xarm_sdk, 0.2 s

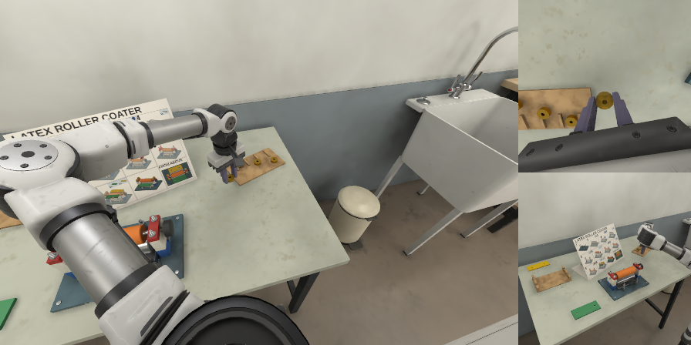R 743 -54 71, 1 0 -100, -50 87 -1, 29. Base. Head -15 45. Camera 248 -22 580, 68 -19 -71, -26 -96 0
arm.set_servo_cartesian([742.7, -54.1, 71.2, -179.6, 0.4, -150.3])
arm.set_gripper_position(220)
base.move(0.0, 0.0, 0.0)
head.move(-15.4, 45.2)

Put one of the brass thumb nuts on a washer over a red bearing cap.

arm.set_servo_cartesian([709.2, -13.8, 90.2, -179.6, 0.4, -133.3])
arm.set_gripper_position(124)
base.move(0.2, 0.2, 0.0)
